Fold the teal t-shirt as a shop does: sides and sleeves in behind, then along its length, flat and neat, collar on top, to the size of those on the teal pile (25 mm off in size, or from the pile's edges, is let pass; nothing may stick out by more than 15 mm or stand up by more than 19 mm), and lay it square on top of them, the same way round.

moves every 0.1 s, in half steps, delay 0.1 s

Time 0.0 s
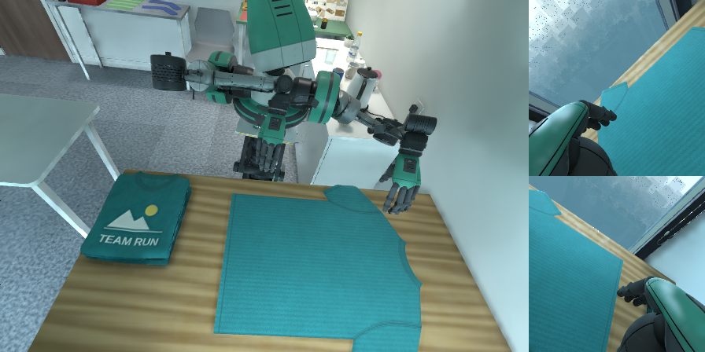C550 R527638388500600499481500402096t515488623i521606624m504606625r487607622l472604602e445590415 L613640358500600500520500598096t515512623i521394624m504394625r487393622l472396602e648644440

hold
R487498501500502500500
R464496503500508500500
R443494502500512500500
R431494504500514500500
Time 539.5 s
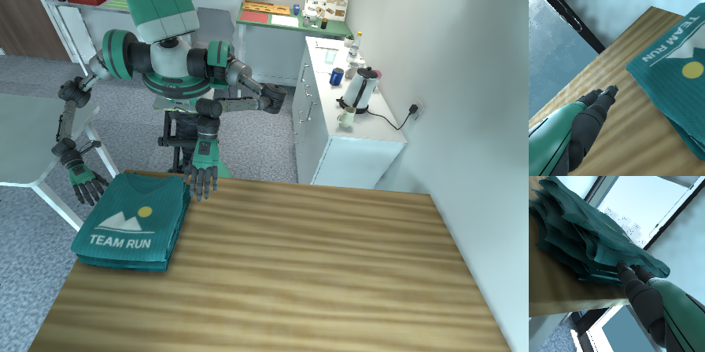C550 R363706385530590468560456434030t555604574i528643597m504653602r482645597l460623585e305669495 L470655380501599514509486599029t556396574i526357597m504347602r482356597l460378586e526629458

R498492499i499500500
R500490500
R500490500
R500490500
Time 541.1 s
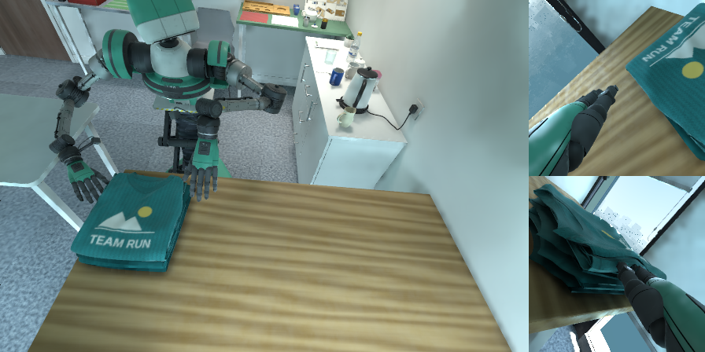C550 R365701385530590468560456434030t555604574i527643597m504653602r482645597l460623585e305667493 L470655380501599514509486599029t556396574i526357597m504347602r482356597l460378586e526629458

R493492501
R487492501
R483494499
R481494499
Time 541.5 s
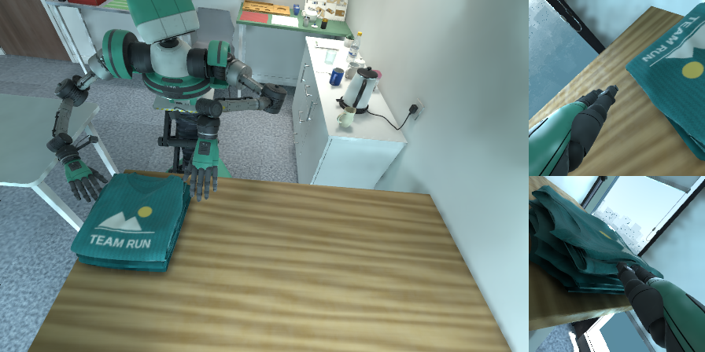C550 R363699385530590467560456434030t555604574i527643597m504653602r482645597l460623585e304666494 L470655380501599514509486599029t556396574i526357597m504347602r482356597l460378586e526629458

R483494499
R483492499e493488501
R481492499
R481490499
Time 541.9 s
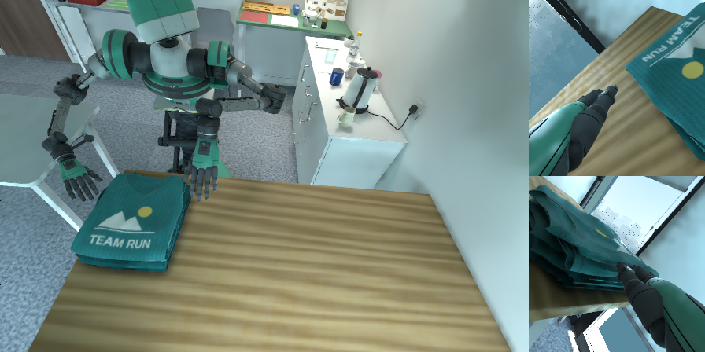C550 R359698385530590467561456434030t555604574i527643597m504653602r482645597l460623585e303664495 L470655380501599514509486599029t556396574i526357597m504347602r482356597l460378586e526629458

R483492499
R481490499
R484492498
R487494499
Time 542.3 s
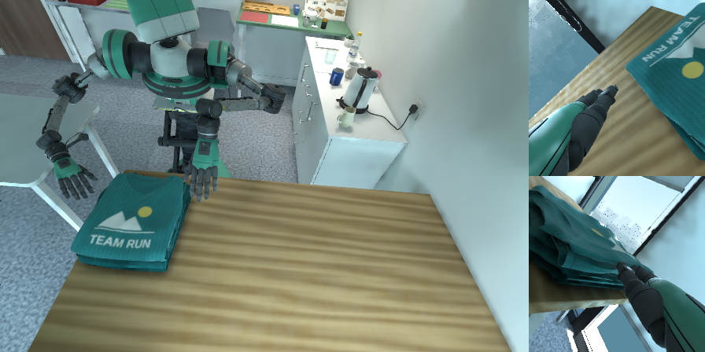C550 R355696384530590468560456434030t555604574i527643597m504653602r482645597l460623585e302663495 L470655380501599514509486599029t556396574i526357597m504347602r482356597l460378586e526629458

R496496500
hold
hold
R498494499502502501500
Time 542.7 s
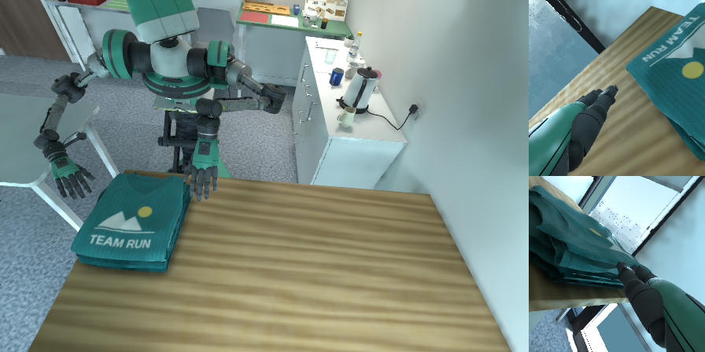C550 R355696384530590468560456434030t555604574i527643597m504653602r482645597l460623585e302663495 L470655380501599514509486599029t556396574i526357597m504347602r482356597l460378586e526629458

R496488500503504503500
R493484501505506504500
R493482501505506504500
R493478501505508504500
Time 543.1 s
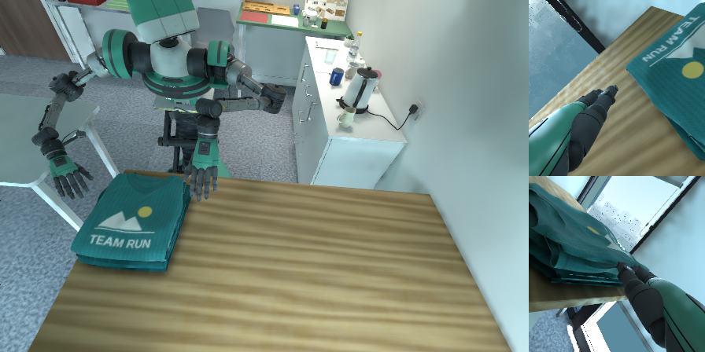C550 R353693384527591469559459430030t555604574i527643597m504653602r482645597l460623585e300660495 L470655380501599514509486599029t556396574i526357597m504347602r482356597l460378586e526629458

R493478501505508504500
R493476501507510505500
R496474500507508505500
R496472500507510505500
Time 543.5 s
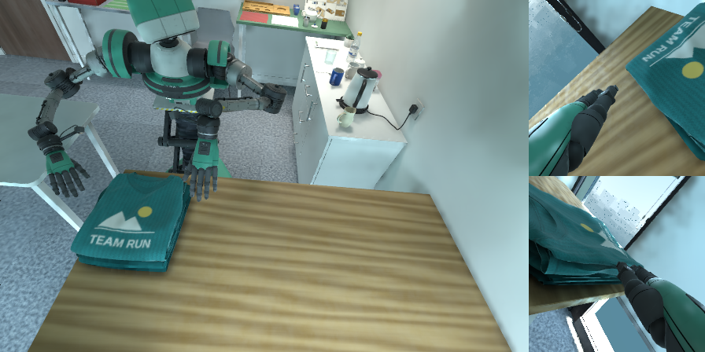C550 R352689385522593472556464425030t555604574i527643597m504653602r482645597l460623585e298656494 L470655380501599514509486599029t556396574i526357597m504347602r482356597l460378586e526629458

R497472501507510505500
R498470499508510506500
R498470499508512506500
R499468497510514506500
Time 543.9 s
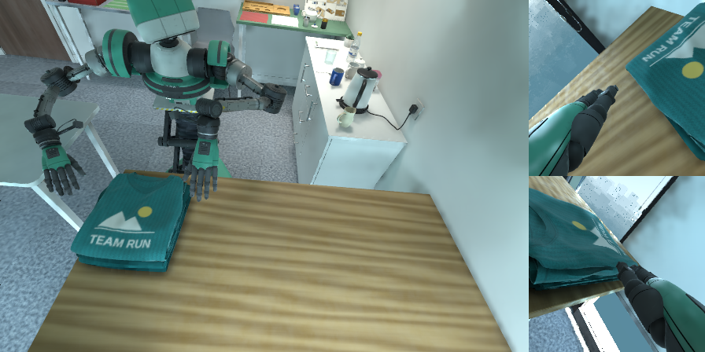C550 R351683385517596476551470419030t555604574i527643597m504653602r482645597l460623585e298653492 L470655380501599514509486599029t556396574i526357597m504347602r482356597l460378586e526629458

R501468498512516507500
R503466497513516505500
R503466497514518503500
R502466494514518503500
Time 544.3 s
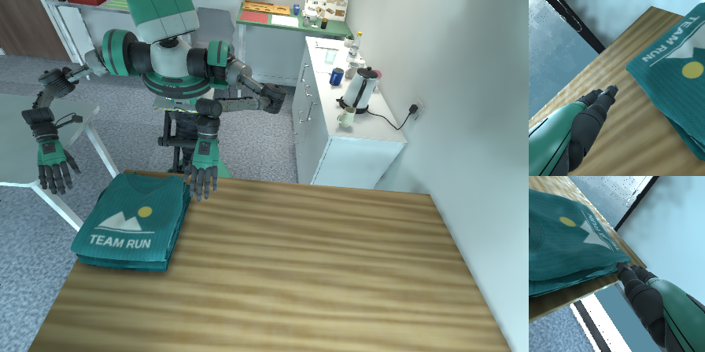C550 R351677385511598483542480412030t555604574i527643597m504653602r482645597l460623585e299653488 L470655380501599514509486599029t556396574i526357597m504347602r482356597l460378586e526629458

R502466494513516505500
R505468493513516505500
R507468494513516505500
R507466494513516505500
